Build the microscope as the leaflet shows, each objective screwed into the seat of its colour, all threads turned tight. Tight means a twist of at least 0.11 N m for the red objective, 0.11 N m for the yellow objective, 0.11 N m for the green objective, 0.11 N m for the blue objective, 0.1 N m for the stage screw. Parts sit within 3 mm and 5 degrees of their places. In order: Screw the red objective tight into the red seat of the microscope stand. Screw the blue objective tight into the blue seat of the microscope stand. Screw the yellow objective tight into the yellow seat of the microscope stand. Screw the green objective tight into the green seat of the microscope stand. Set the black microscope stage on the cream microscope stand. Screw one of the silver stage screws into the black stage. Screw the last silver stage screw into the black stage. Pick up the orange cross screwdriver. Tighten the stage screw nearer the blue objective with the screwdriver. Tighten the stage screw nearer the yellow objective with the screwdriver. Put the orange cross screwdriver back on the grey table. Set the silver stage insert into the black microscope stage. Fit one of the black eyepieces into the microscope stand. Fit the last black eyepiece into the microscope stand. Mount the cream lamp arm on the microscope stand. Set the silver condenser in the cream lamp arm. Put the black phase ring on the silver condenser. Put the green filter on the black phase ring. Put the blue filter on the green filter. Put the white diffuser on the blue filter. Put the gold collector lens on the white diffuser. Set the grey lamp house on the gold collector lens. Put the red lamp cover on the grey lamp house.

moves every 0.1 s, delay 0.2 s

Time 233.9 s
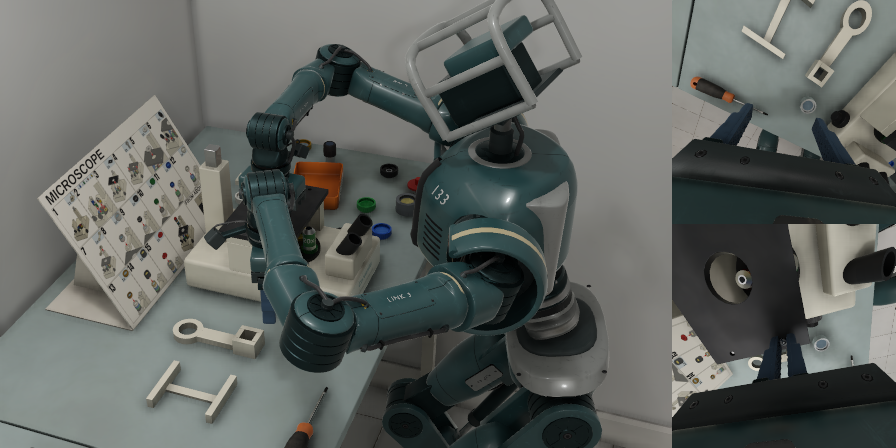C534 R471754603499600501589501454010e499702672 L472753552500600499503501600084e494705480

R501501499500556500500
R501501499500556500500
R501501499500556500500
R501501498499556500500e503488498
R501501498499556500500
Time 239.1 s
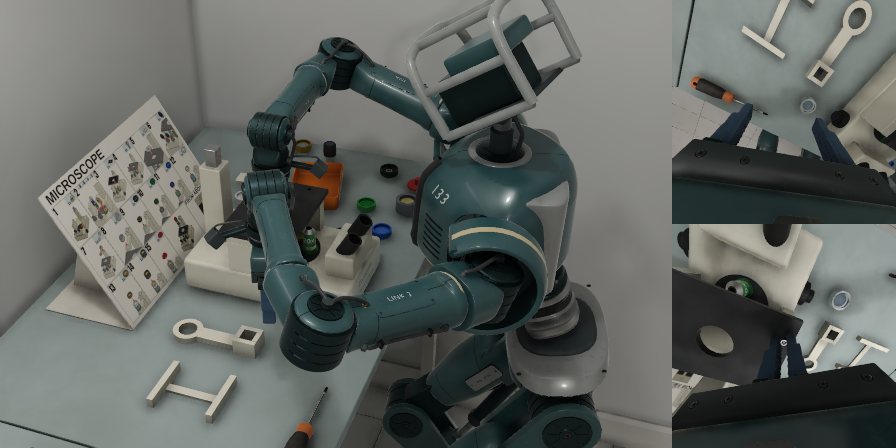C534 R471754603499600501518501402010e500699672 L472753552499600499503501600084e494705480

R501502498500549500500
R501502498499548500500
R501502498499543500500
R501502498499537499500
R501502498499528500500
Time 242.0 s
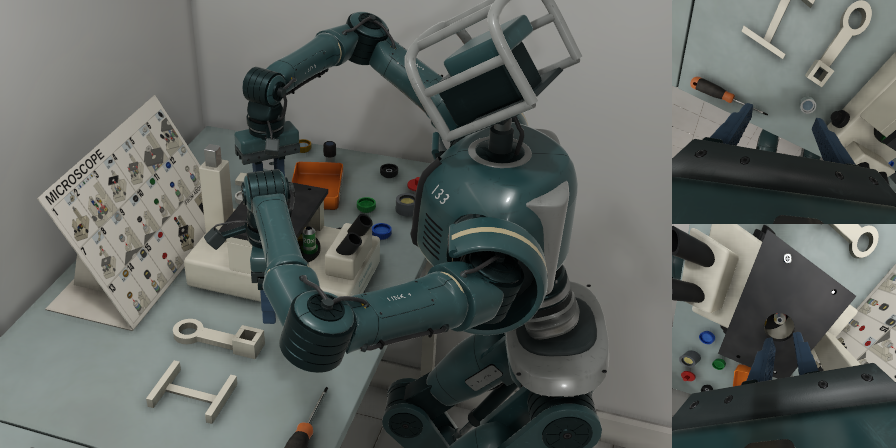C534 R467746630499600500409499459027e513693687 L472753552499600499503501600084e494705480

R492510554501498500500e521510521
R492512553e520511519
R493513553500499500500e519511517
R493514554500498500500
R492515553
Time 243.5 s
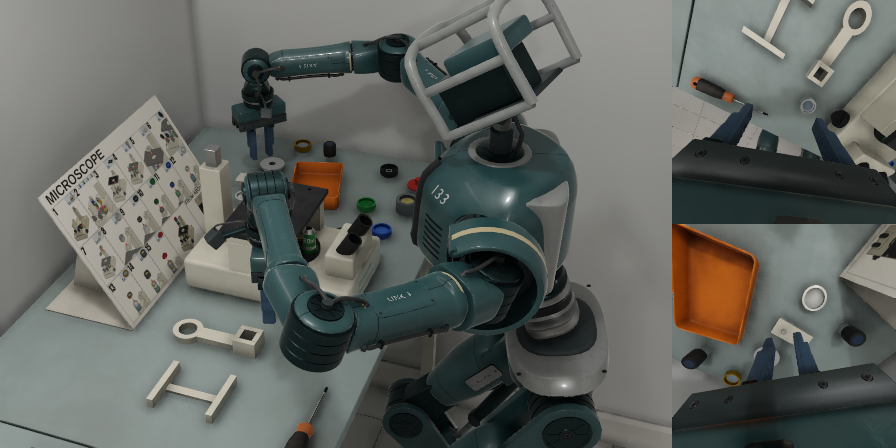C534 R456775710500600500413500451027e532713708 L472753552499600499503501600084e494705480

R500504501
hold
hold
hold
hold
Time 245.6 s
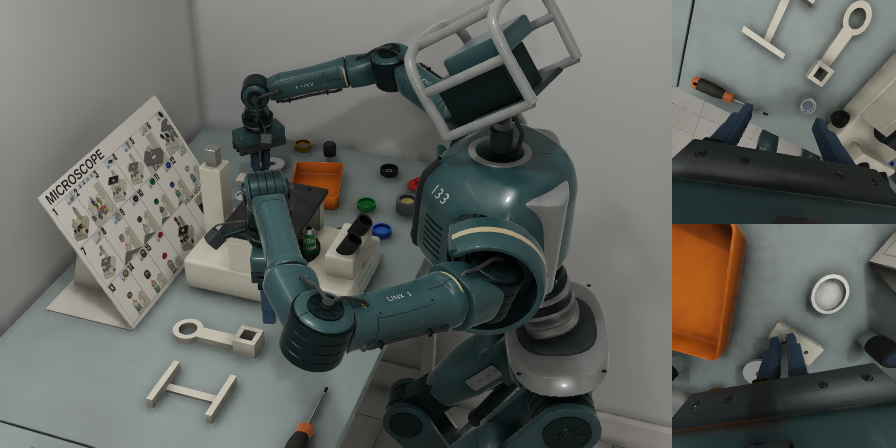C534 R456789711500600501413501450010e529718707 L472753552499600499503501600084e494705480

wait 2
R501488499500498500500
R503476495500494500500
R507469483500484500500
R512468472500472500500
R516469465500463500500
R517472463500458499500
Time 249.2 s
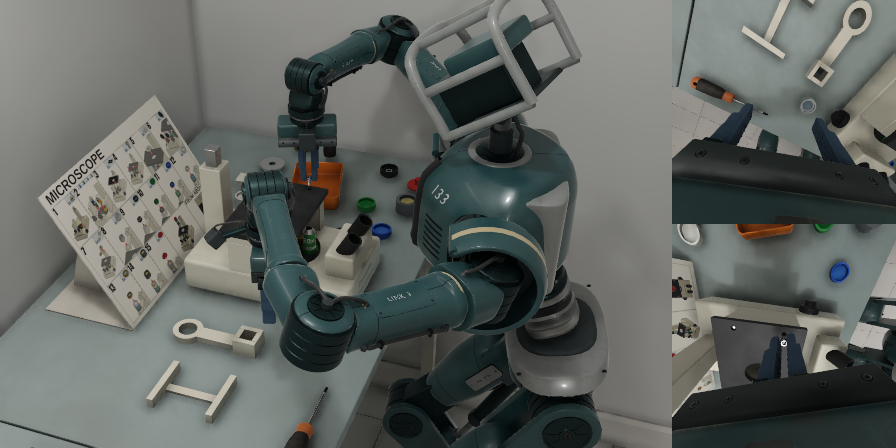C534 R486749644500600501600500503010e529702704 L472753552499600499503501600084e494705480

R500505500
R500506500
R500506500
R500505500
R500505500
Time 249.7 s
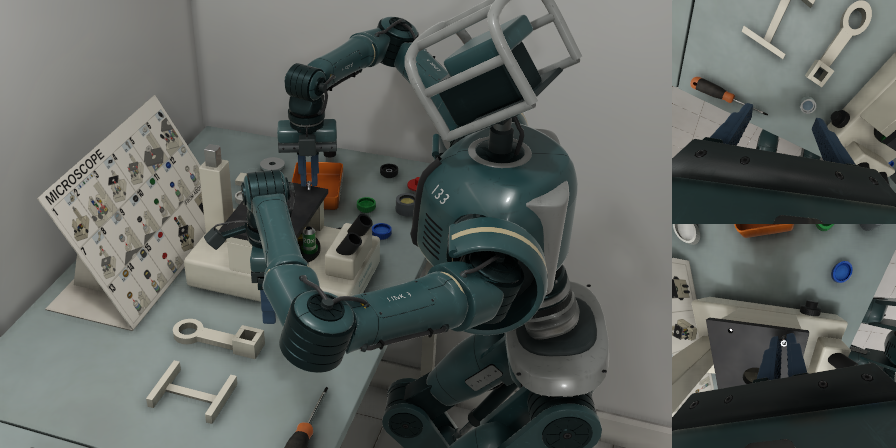C534 R486752644500600501600500503010e529703704 L472753552499600499503501600084e494705480

R500504500
hold
hold
R499500500500521500500
R499500500500543500500
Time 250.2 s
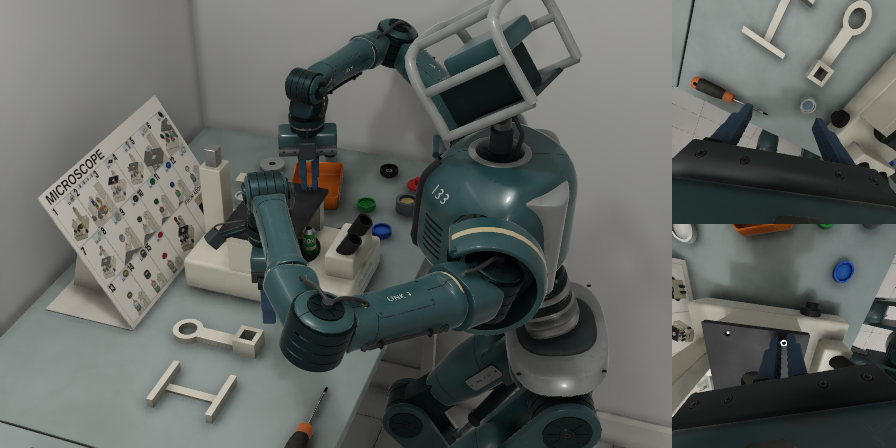C534 R486754644500600501600499503010e529704705 L472753552499600499503501600084e494705480

R499500500500552501500e501494498
R499500500501553501500
R499500500501552501500
R499500500500553501500
R499500500500552501500e502493499
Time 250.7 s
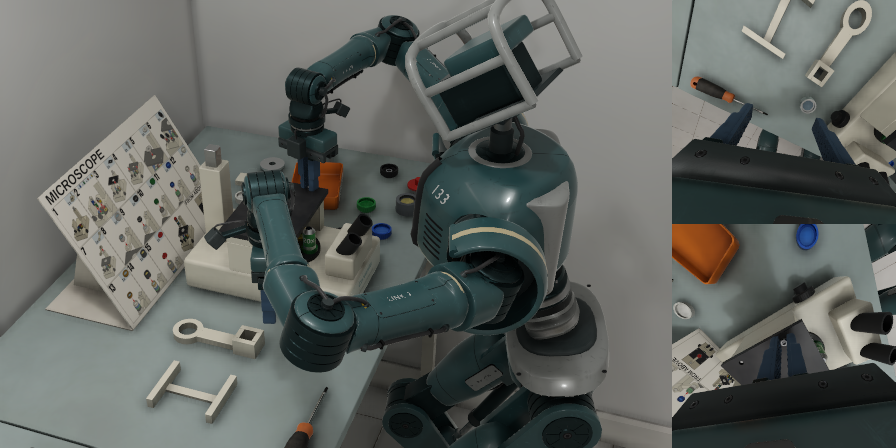C534 R486754644501600501574501432010e529702704 L472753552499600499503501600084e494705480

R499500500500552500500
R499500500500553500500
R499500500500553501500
R499500500501553501500e502493499
R499500500500553500500
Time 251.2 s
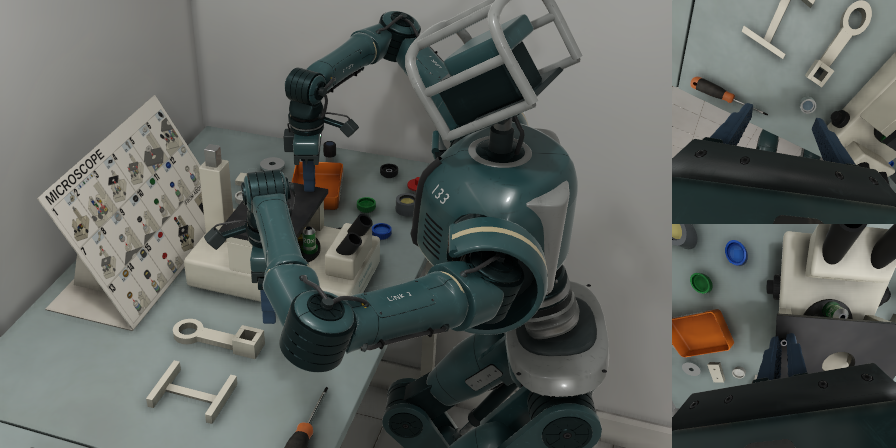C534 R486754644501600501487501401010e530700704 L472753552499600499503501600084e494705480

R499500500500552500500
R499500500500553501500e502493498
R499500500501552501500
R499500500500553500500
R499500500500553500500
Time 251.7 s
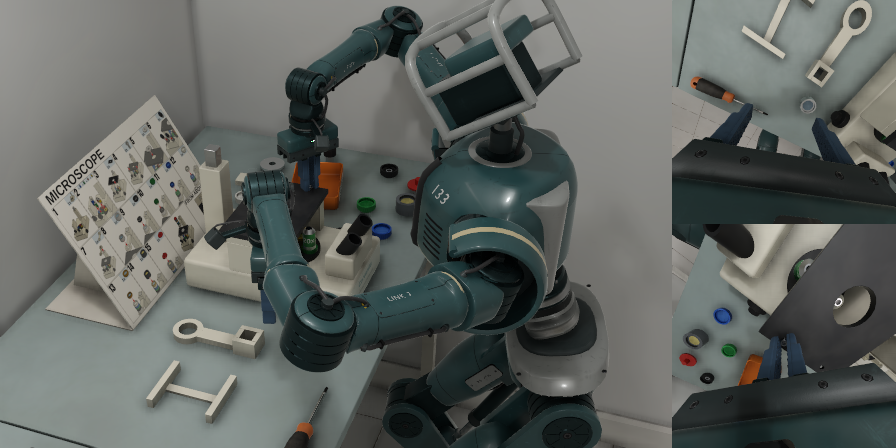C534 R486754644500600501411501454010e531697703 L472753552499600499503501600084e494705480

R499500500500549500500e501494498
R499500499500531501500
hold
R499500500500502500500
R499500500500500500500
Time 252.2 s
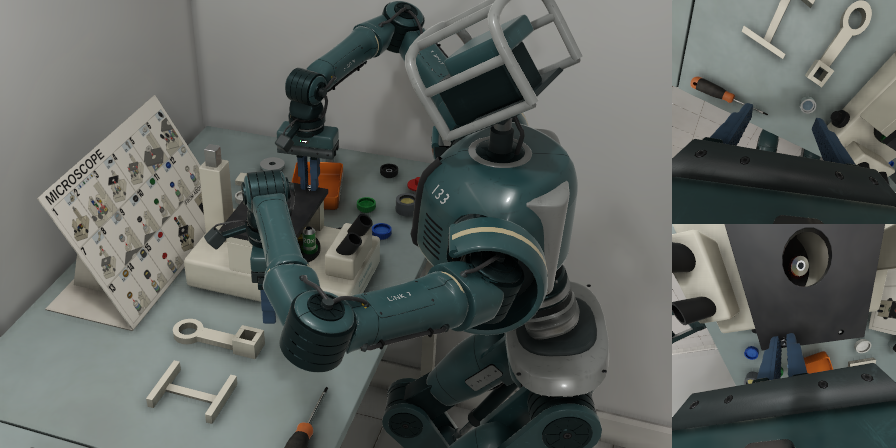C534 R486754644500600501404500527010e531694703 L472753552499600499503501600084e494705480

R499500500500499500510
R499500500500498500509
R499500499500494500500
R500500499500476500500
R500500500500456500500
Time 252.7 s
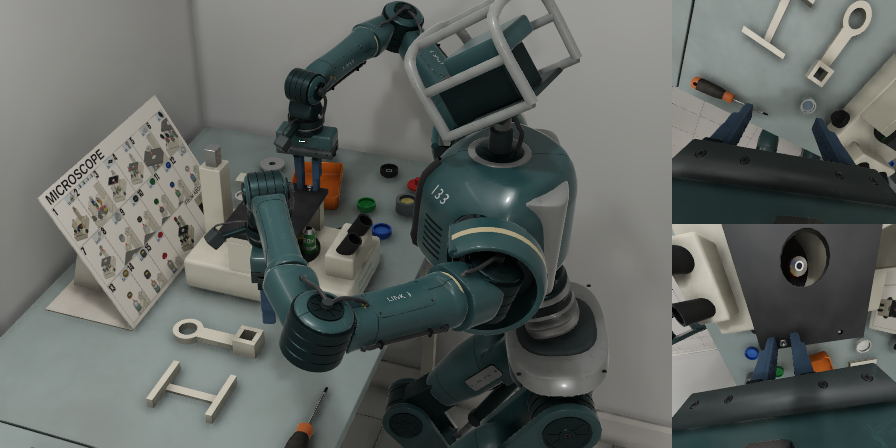C534 R486754644500600501404500526020e531694703 L472753552500600499503501600084e494705480

R500500501500446500500e500505502
R500500500500444500500
R501500500500444500500
R501501500500445499500e498505501
R500500500500444499500
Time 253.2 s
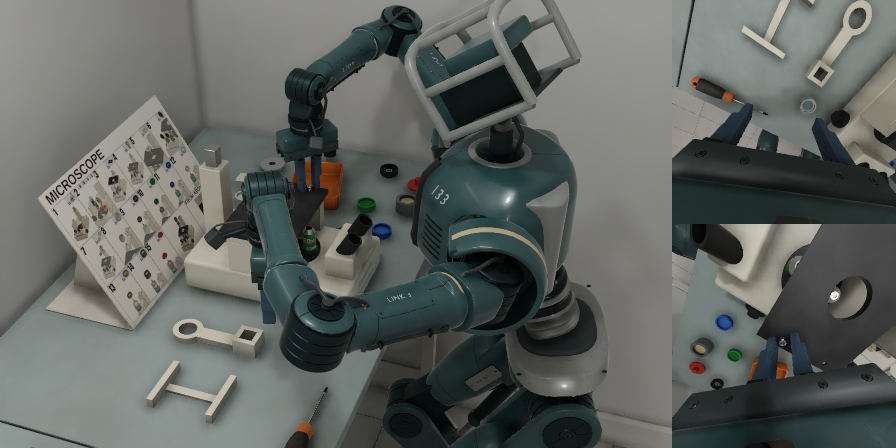C534 R486754644500600501415501447019e531696703 L472753552499600499503501600084e494705480

R499500500500444500500
R500500500499445500500e500505502
R500500500499444500500
R500500500500445500500
R500500500500444500500
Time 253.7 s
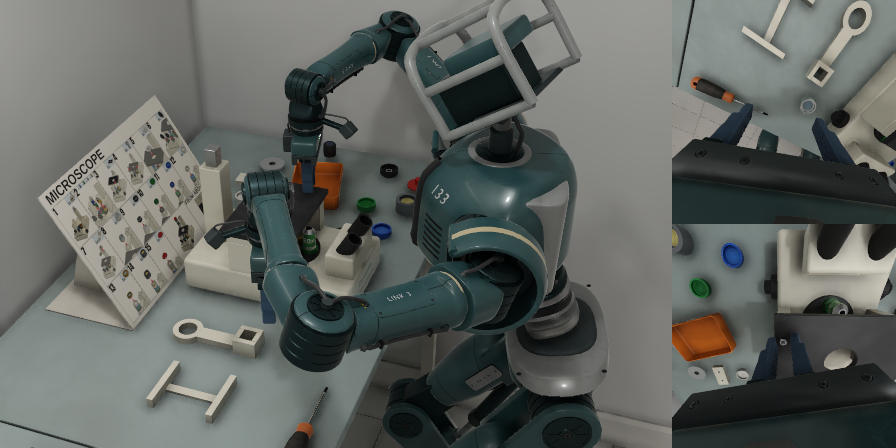C534 R486754644500600501500501400019e530699704 L472753552499600499503501600084e494705480

R500500500500444500500e499503500
R500500500500444500500
R500500500500445500500
R500501500500444499500
R500500500500445499500e499504501
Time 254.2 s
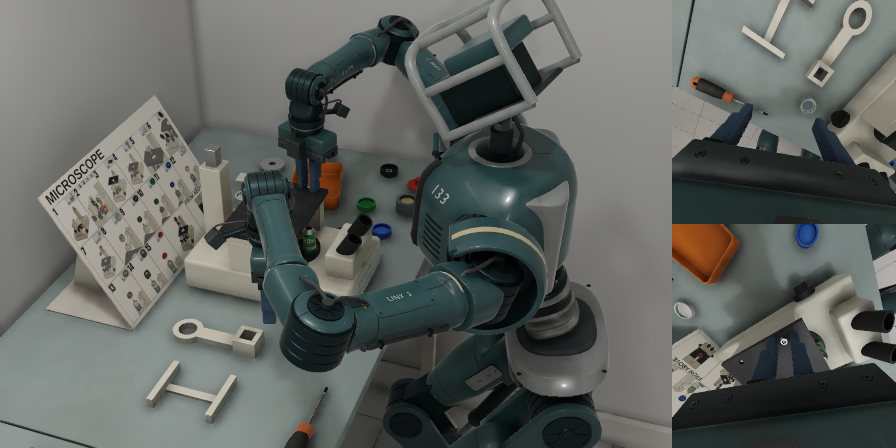C534 R486754644500600501585501448019e529702704 L472753552500600499503501600084e494705480

R500500500500444500500
R500500500500444500500
R500500500500444500500e499503500
R500500500500444499500
R500500500500444499500
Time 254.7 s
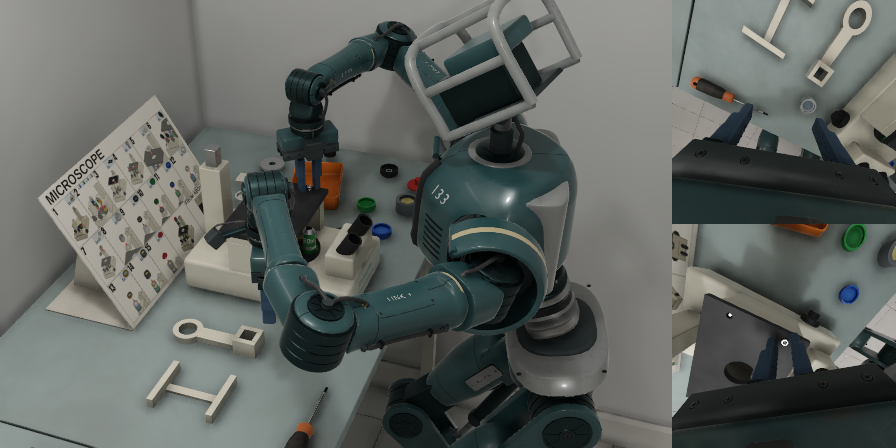C534 R486754644500600501590499545019e528705705 L472753552499600499503501600084e494705480

R500500500500445500500e499503500
R500500500499445500500
R500500500499445500500
R499500500500444500500e499503500
R500500500500444500500
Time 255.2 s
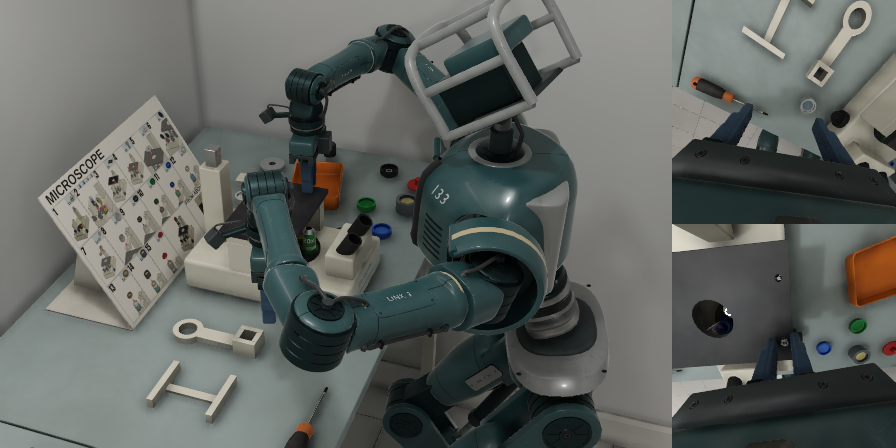C534 R486754644500600501510499600019e528707705 L472753552499600499503501600084e494705480

R500500500500448500500
R500500500500467500500
R500500500500488500500
hold
hold
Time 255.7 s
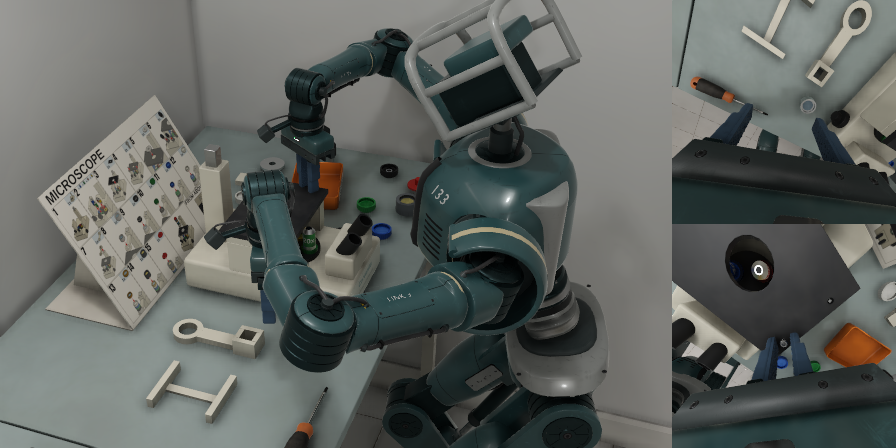C534 R486754644500600501435499576019e527709705 L472753552500600499503501600084e494705480

R500500500500501500481
R500500500500506500500
R500500500500525500500
R500500500501544500500e501494500
R500500500501554500500
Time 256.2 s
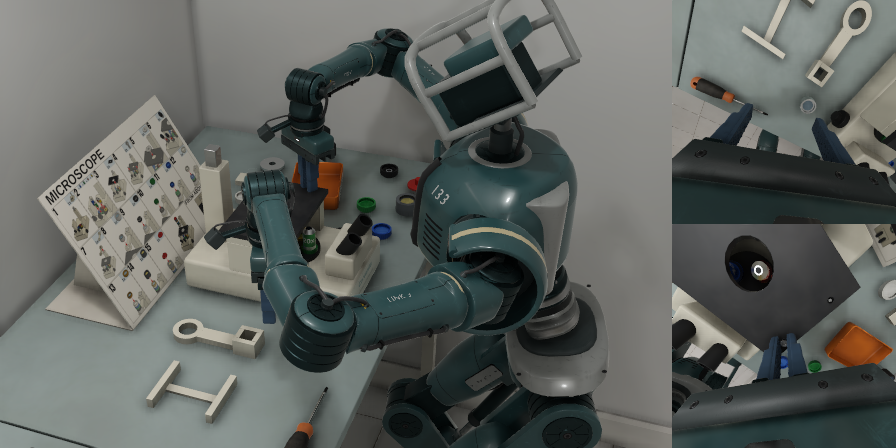C534 R486754644500600501440499580010e527709705 L472753552499600499503501600084e494705480

R500500500500556500500
R500500499500556500500e501496500
R500500499500556500500
R500500499500555500500
R500500499500556501500e502495500
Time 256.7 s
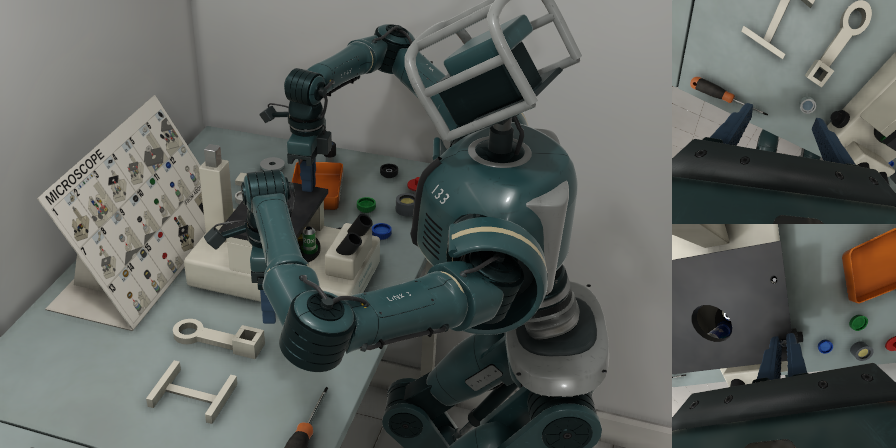C534 R486754644500600502534498594010e528707705 L472753553499600499503501600084e494705480

R500500498500557501500
R499500498500556501500
R499500498499556501500e502493499
R499500498499555501500
R499500498499556501500
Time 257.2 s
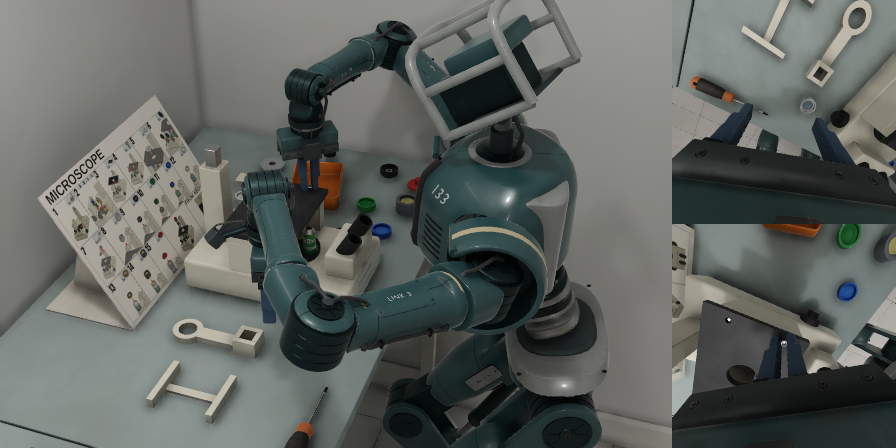C534 R486754644501600502598499520010e528705704 L472753553499600499503501600084e494705480

R498500498500556501500
R498500498500556501500
R498500498500555501500e502493499
R497500498500556502500
R497500498500556502500
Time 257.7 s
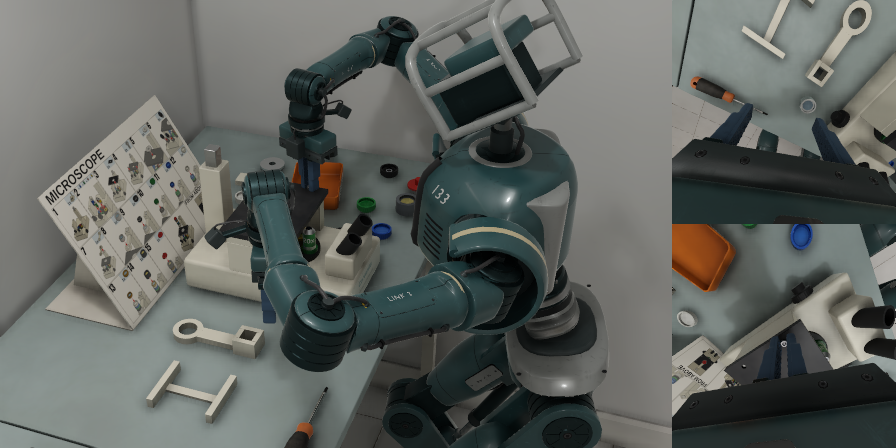C534 R486754644501600502568500427010e529702704 L472753552499600499503501600084e494705480

R497500498500556502500
R497500498500556502500e502493499
R497500499500556501500
R497500499500556501500
R497500499500556501500
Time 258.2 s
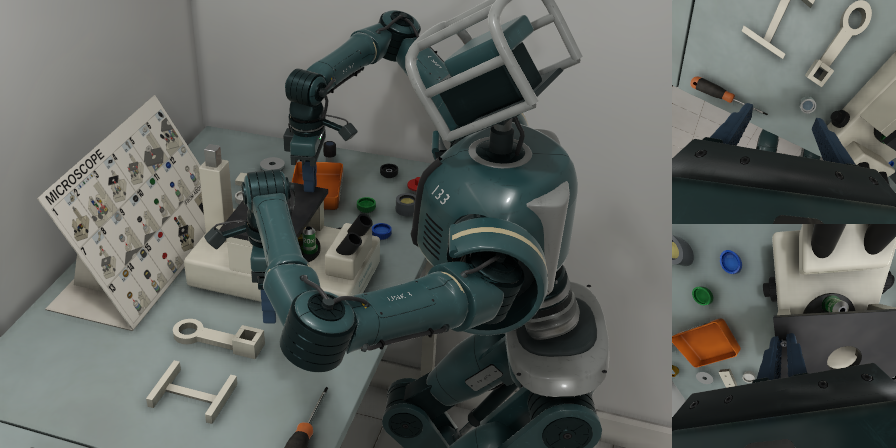C534 R486754644501600502473502404010e530699704 L472753552499600499503501600084e494705480

R497500499500555502500e502492498
R497500499500556502500
R497500500500556501500
R498500500500556501500
R498500500500552501500e502492498
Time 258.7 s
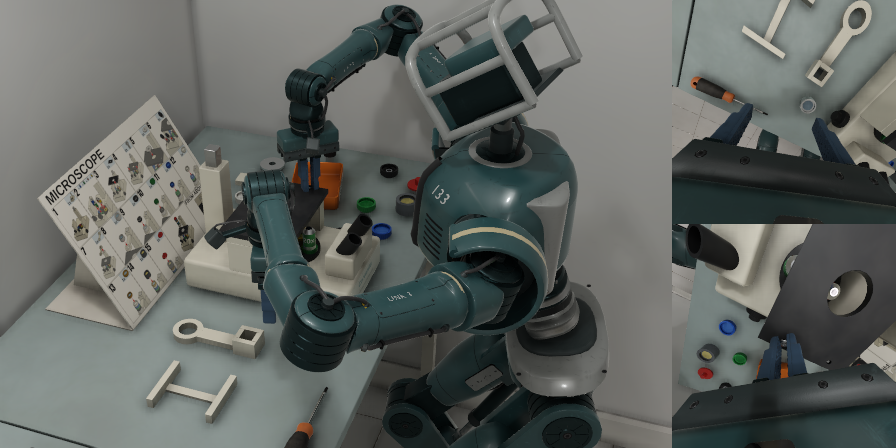C534 R486754644501600501404501472010e531696703 L472753552499600499503501600084e494705480

R498500500500534501500
hold
hold
hold
R499500500500499500510
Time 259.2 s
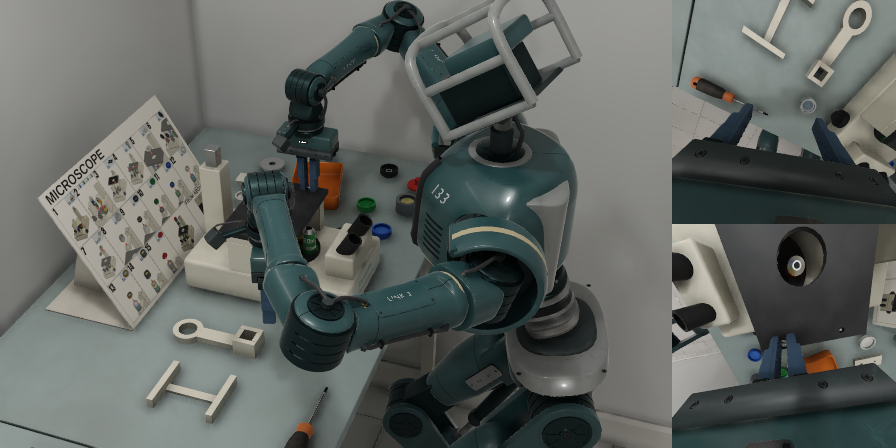C534 R486754644501600501405500532010e531694702 L472753552499600499503501600084e494705480

R499500500500494500509
R499500500500475500500
R500500500500456500500
R500500500500446500500
R500500500500444500500e499505501
R500500500500444500500
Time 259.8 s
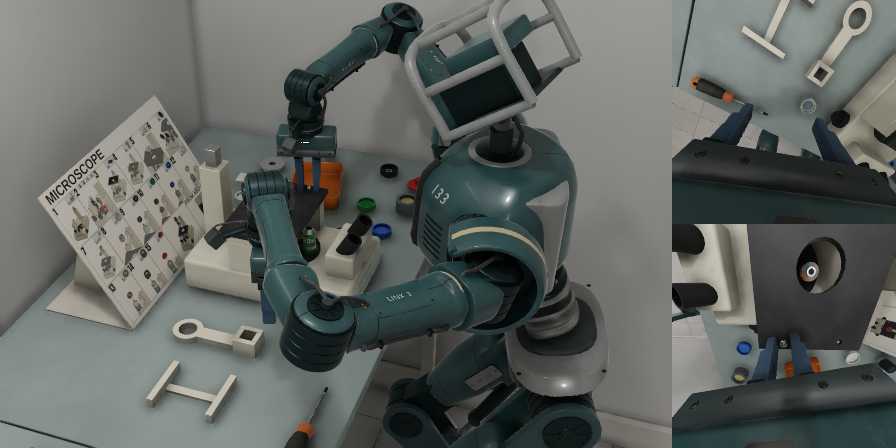C534 R486754644501600501400501500019e531695703 L472753552499600499503501600084e494705480

R500500500500444500500
R500500500500443500500
R500500500499444500500e500503501
R500500500500444500500
R500500500500444500500
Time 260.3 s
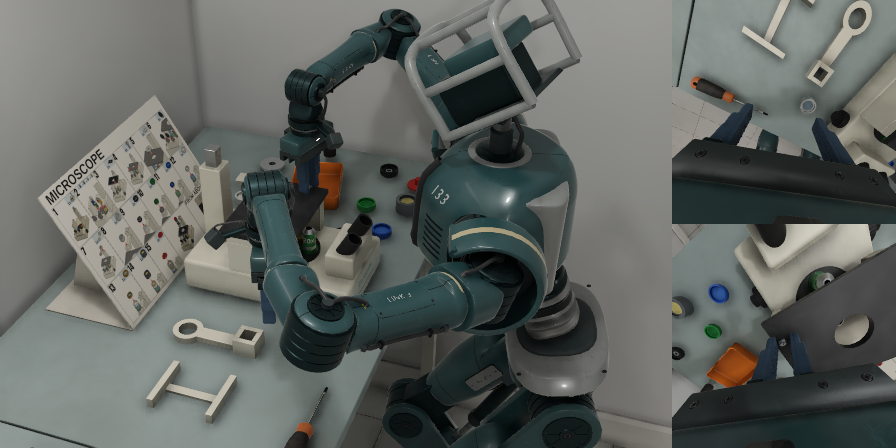C534 R486754644500600501449501414019e530699703 L472753552499600499503501600084e494705480

R500501500500444499500
R500500501500444499500
R500500501500444500500e500503501
R500500500499443500500
R500500500500444500500
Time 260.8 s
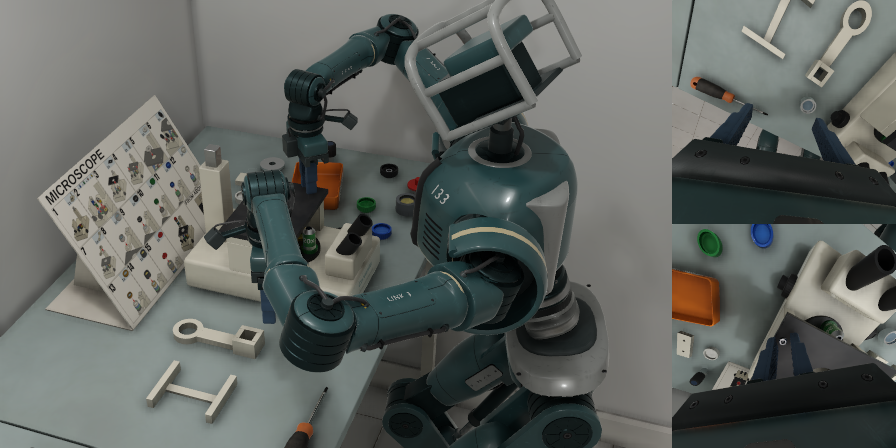C534 R486754644501600501546501411019e529702704 L472753552499600499503501600084e494705480

R500500500500445500500
R500500500500444500500e499503500
R500500500500444499500
R500500500500444499500
R500501500500445500500e499504500
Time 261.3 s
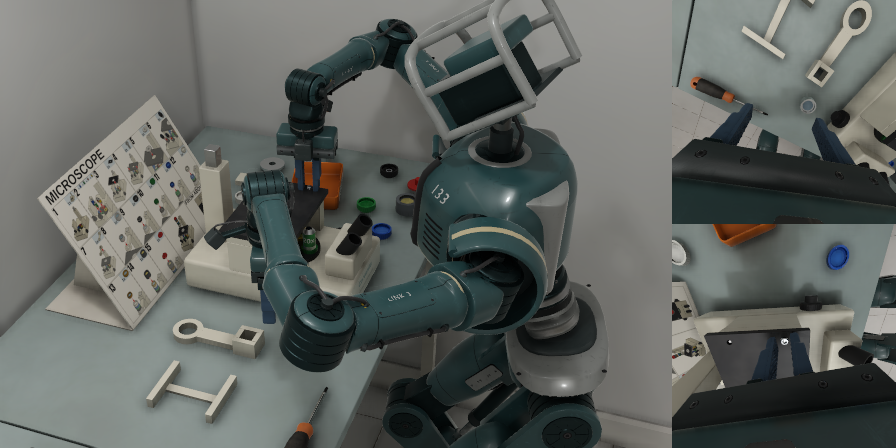C534 R486754644500600501600500494019e528704704 L472753552499600499503501600084e494705480

R500500500499444500500
R500500500500444500500
R500500500500444500500e499503500
R500500500500444500500
R500500500500444499500
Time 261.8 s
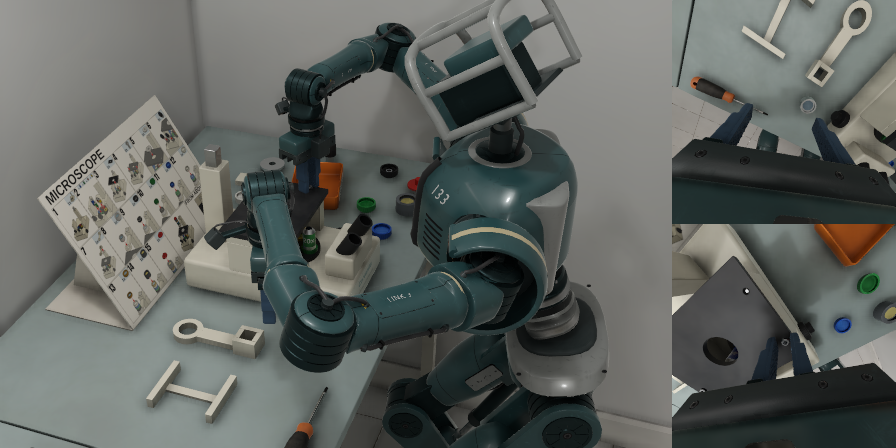C534 R486754644500600501557499582019e528706705 L472753552499600499503501600084e494705480

R500500500500444499500
R500500500500444500500e499503500
R500500500500448500500
R500500500500466500500
hold
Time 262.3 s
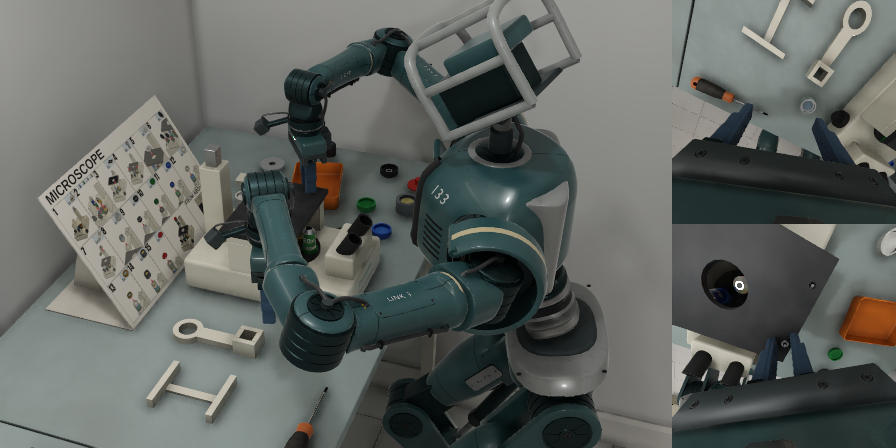C534 R486754644500600501460499592019e527709705 L472753552499600499503501600084e494705480

R500500500500498500500
hold
R500500500500501500481
hold
R500500500500506500500
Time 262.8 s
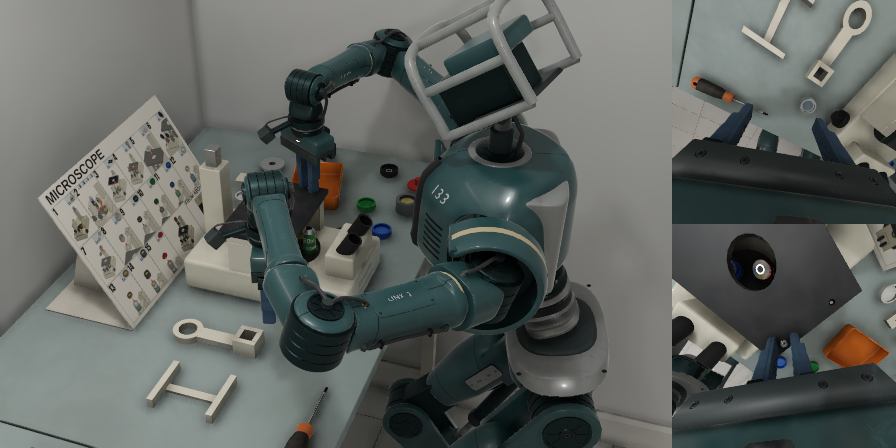C534 R486754644500600501435499576019e527709705 L472753552499600499503501600084e494705480

R500500500500524500500e501497500
R500500500500544500500
R500500500500554500500
R500500500500556500500e502494500
R500500499500556500500
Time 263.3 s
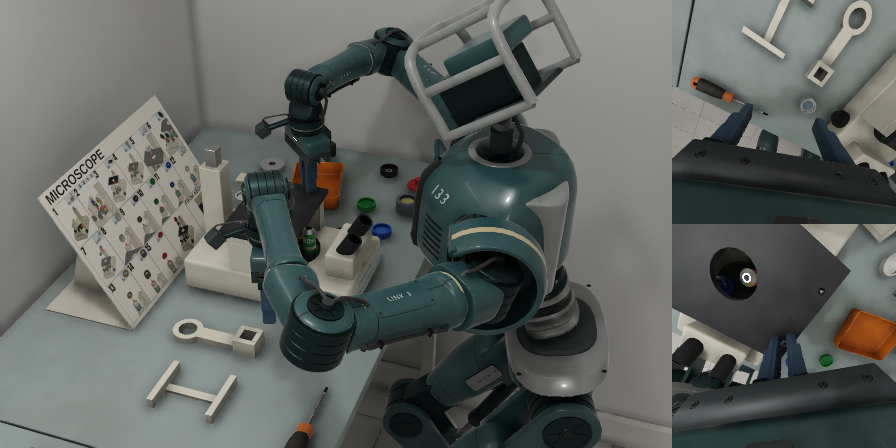C534 R486754644500600501464499593010e527708705 L472753552500600499503501600084e494705480

R500500499500555500500
R500500499500556500500
R500500499500556501500e502493499
R500500498500556501500
R500500498500556500500
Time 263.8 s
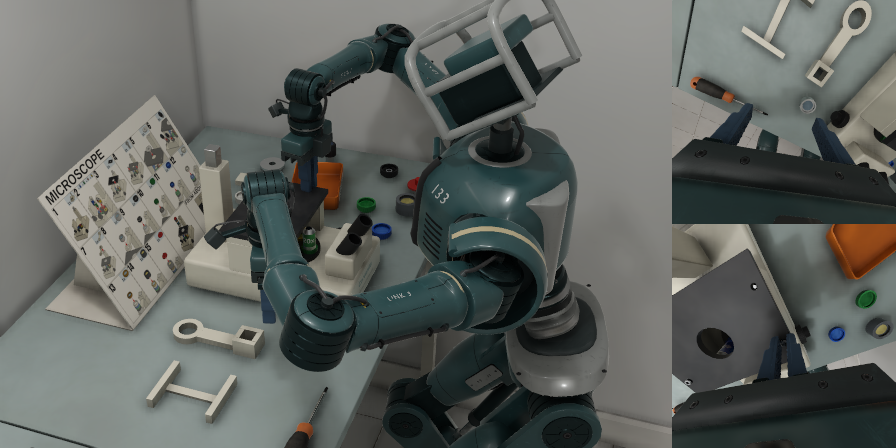C534 R486754644501600501561499579010e528707705 L472753553499600499503501600084e494705480

R499500498500556500500
R499500498500556501500e501495499
R499500497500556501500
R498500497499557501500
R498500497499556501500e502494500
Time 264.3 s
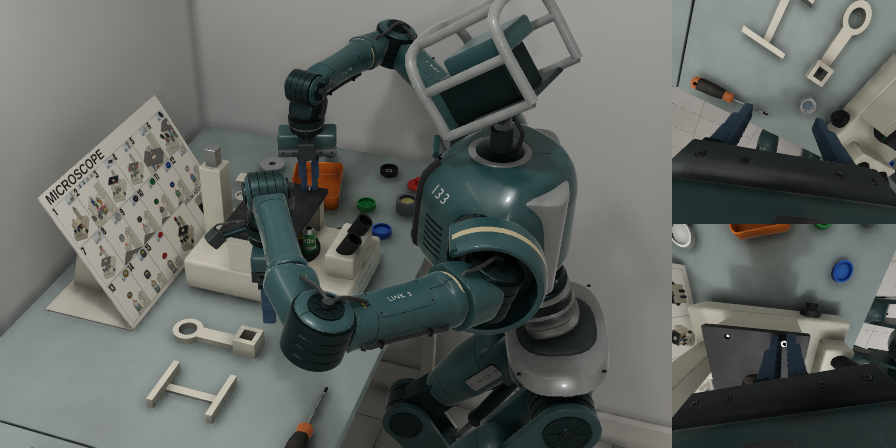C534 R486754644501600502600499490010e529704704 L472753553499600499503501600084e494705480

R498500498500556502500
R497500498500555502500
R497500498500556501500
R497500498500557501500e500495498
R497500498500557502500
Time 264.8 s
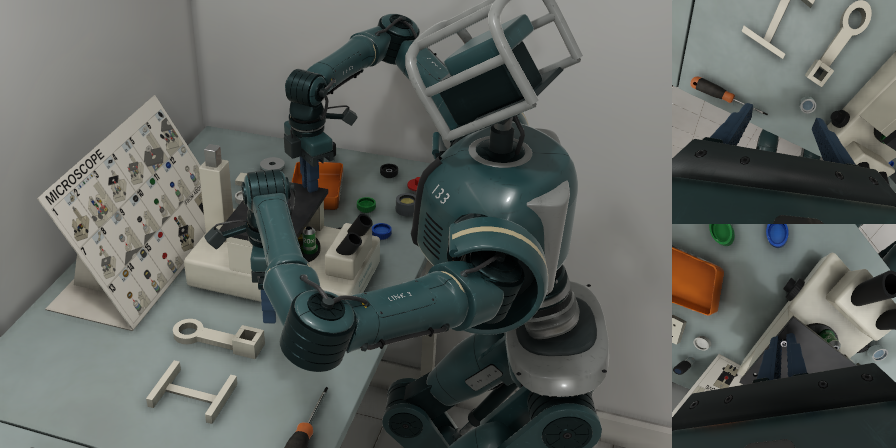C534 R486754644501600502544501410010e529701704 L472753552499600499503501600084e494705480

R497500499500556502500e502494499
R497500499500555502500
R497500499500555501500
R497500499500556501500e502492498
R497500500500556501500
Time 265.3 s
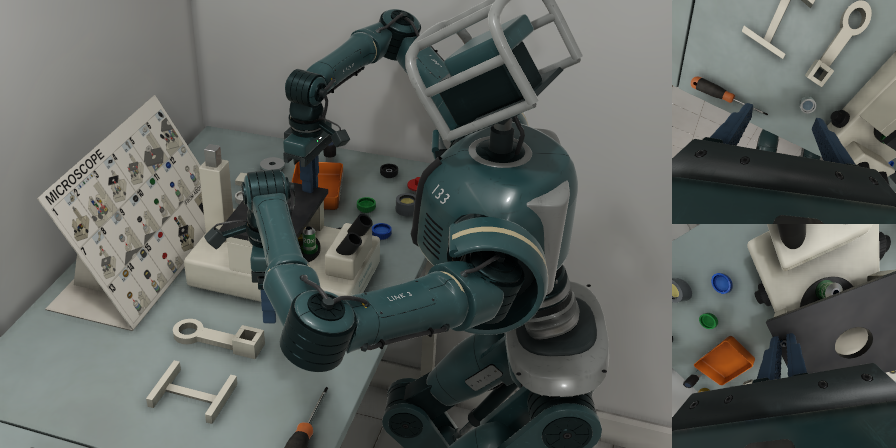C534 R486754644501600501445502416010e530699704 L472752552499600499503501600084e494705480

R497500500500556501500
R498500500501557501500
R498500500501552501500e501493498
R498500500500533501500
hold
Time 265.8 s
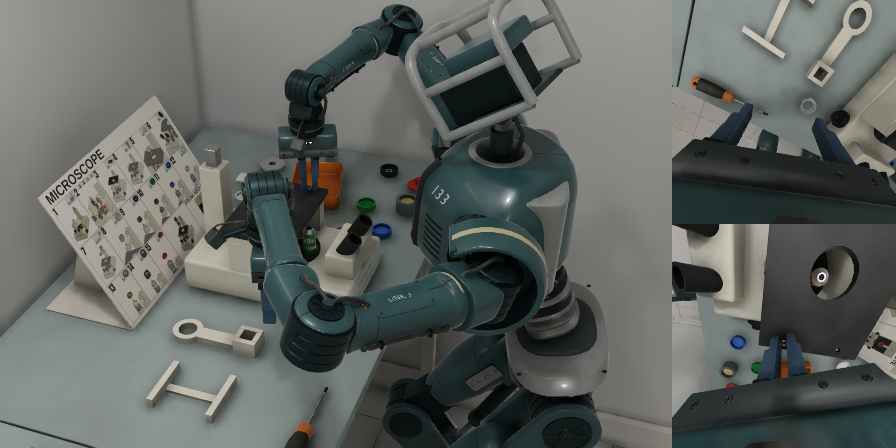C534 R486754644501600501400501503010e531696703 L472753552499600499503501600084e494705480

hold
hold
R499500500500499501510
R499500500500494501500
R499500500500475500500
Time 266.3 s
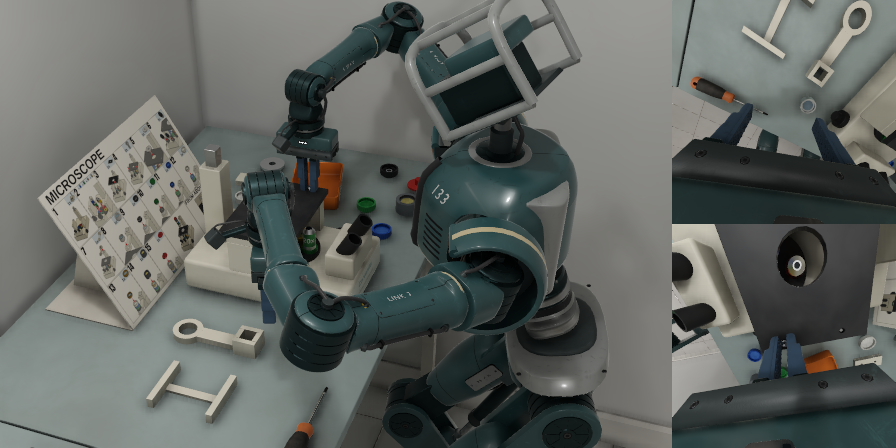C534 R486754644501600501405500532010e531694703 L472753552499600499503501600084e494705480

R500500500500456500500
R500500500500446500500e499504501
R500500500500444500500
R500500500500444500500
R500500500500443499500
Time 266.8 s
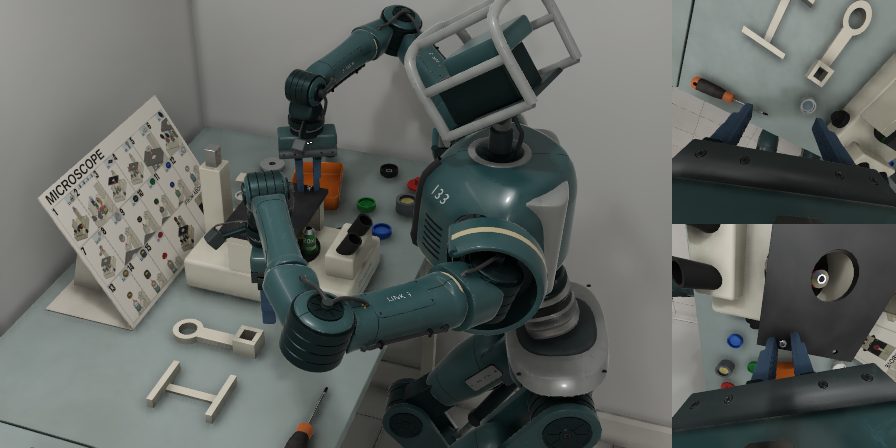C534 R486754644500600501402500479020e531696703 L472753552500600499503501600084e494705480

R500500500500444500500e499504501
R500500500500444500500
R500500501500444500500
R500500500500444500500
R500500500500445500500e499503500
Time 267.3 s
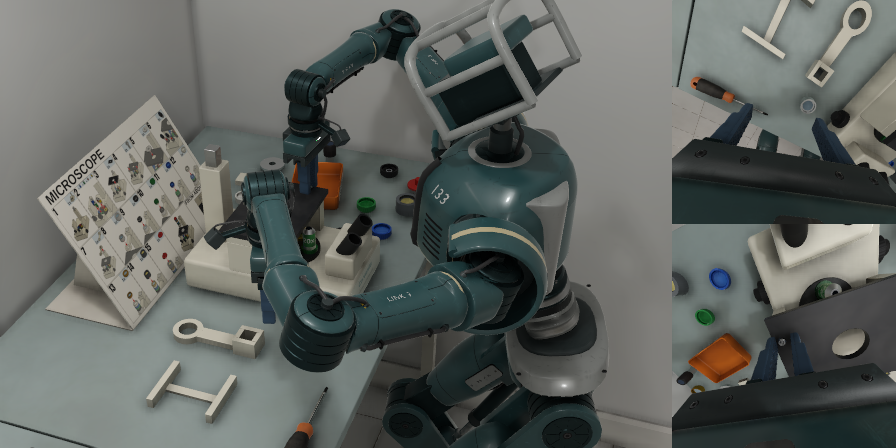C534 R486754644500600501467501406020e530699704 L472753552499600499503501600084e494705480

R500500500500443500500
R500500500500443500500
R500501500500444499500
R500501500500444499500e498504500
R500500500500445500500
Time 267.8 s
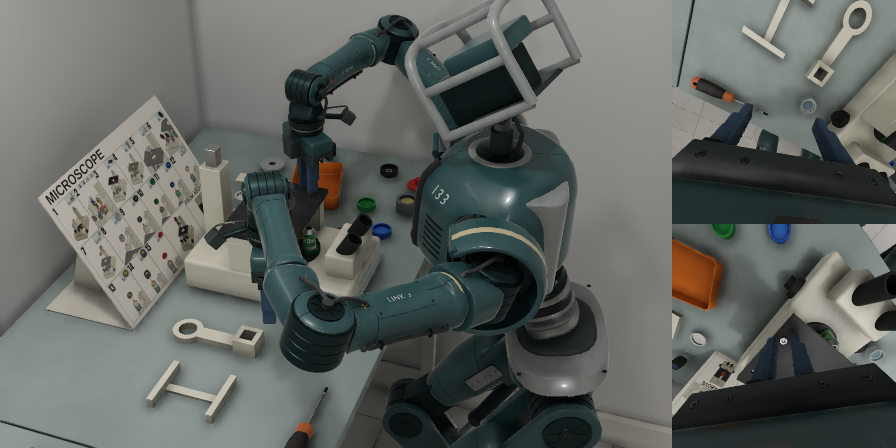C534 R486754644500600501564501423020e529702704 L472753552500600499503501600084e494705480

R500500500500444500500
R500500500500444499500e500503502
R500500500500443499500
R500500500499444500500
R500500500499444500500e500505501
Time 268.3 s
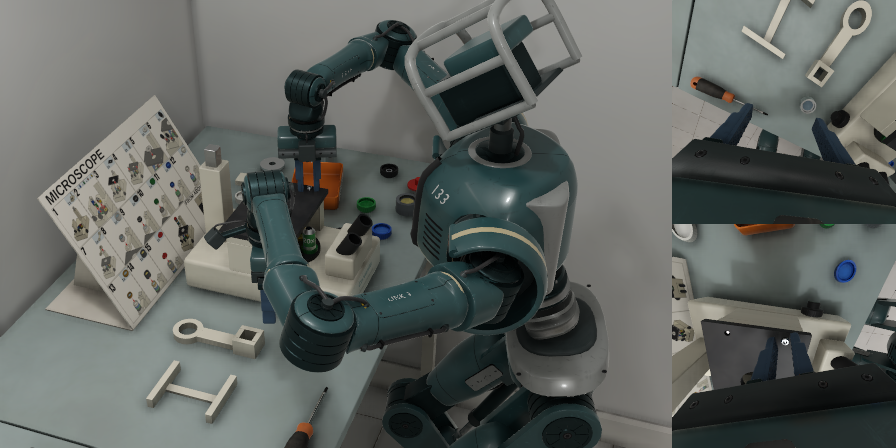C534 R486754644500600502599500514020e528704704 L472753552499600499503501600084e494705480

R500500500500444500500
R500500500500444500500
R500500500500444500500e499503500
R500500500500444500500
R500500500500444500500
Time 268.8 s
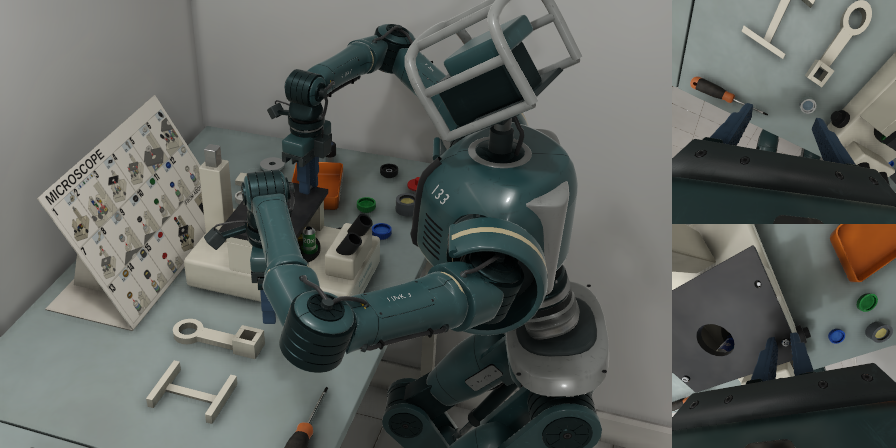C534 R486754644500600501539499592020e528707705 L472753552500600499503501600084e494705480

R500500500500444499500e499502500
R500500501500448499500
R500500500500467500500
R501500500500487500500
hold
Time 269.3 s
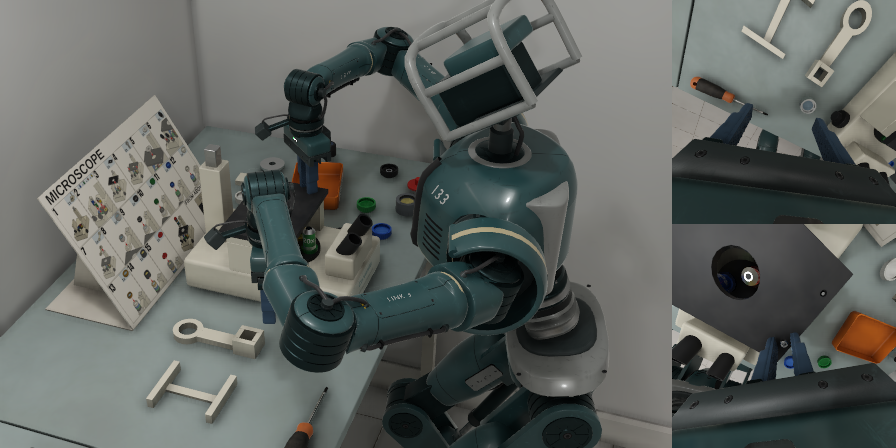C534 R486754644500600501444500583020e527709705 L472753552500600499503501600084e494705480

R500500500
R499500500500501500480
hold
R500500500500506500500
R500500500500525501500
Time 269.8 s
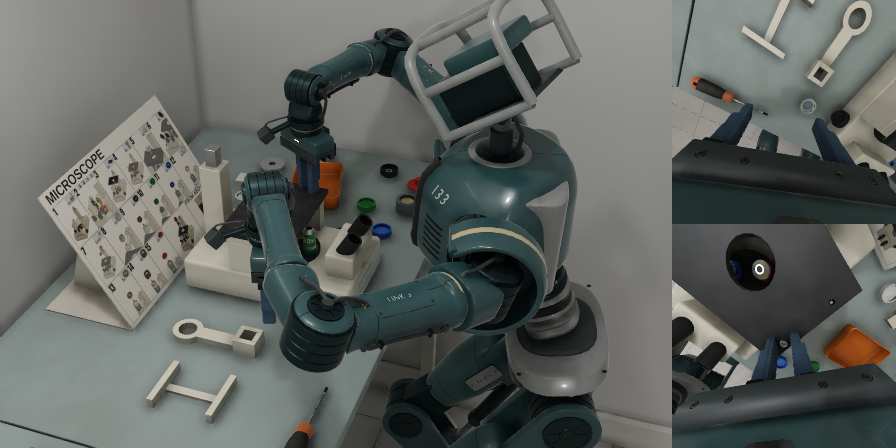C534 R486754644500600501435500576016e527709705 L472753552499600499503501600084e494705480

R500500500501544501500
R500500500501553500500e501494500
R500500500500556500500
R500500500500556500500
R500500499500556500500
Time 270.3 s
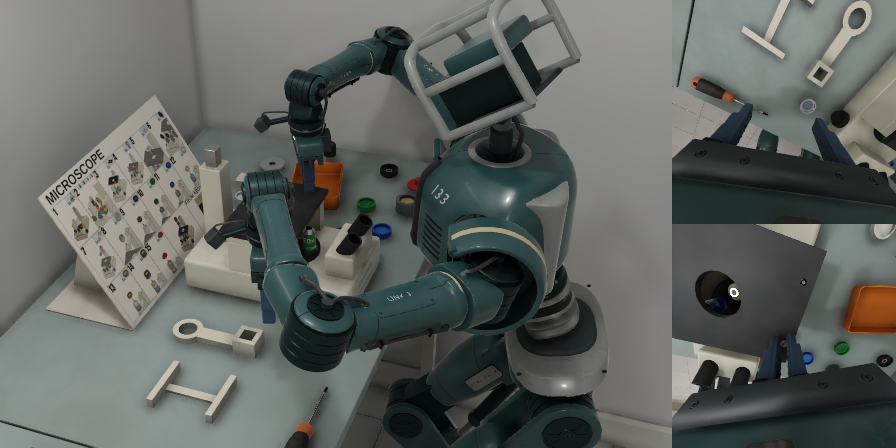C534 R486754644500600502493498600010e527708705 L472753552499600499503501600084e494705480

R500500499500556500500e502494500
R500500498500556501500
R500500498500557501500
R500500498499556501500
R499500498499556501500e502495500
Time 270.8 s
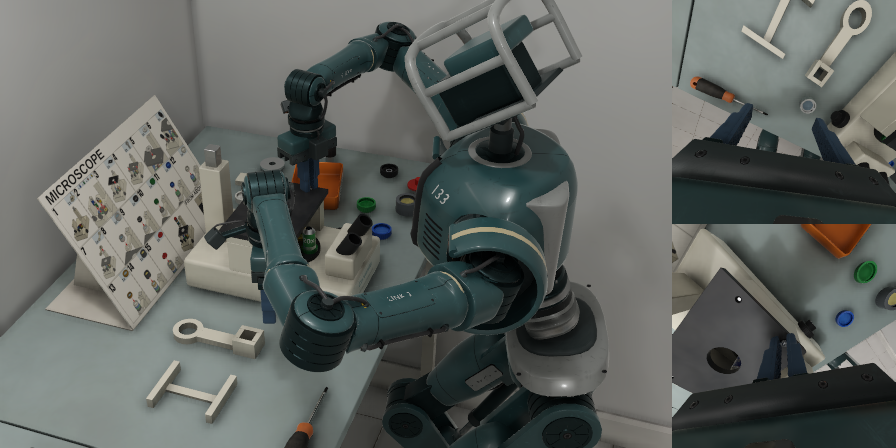C534 R486754644500600502582499558010e528706705 L472753553499600499503501600084e494705481

R499500497499556501500
R499500497500556501500
R498500497500556501500e501494499
R498500497499556501500
R498500497499556501500
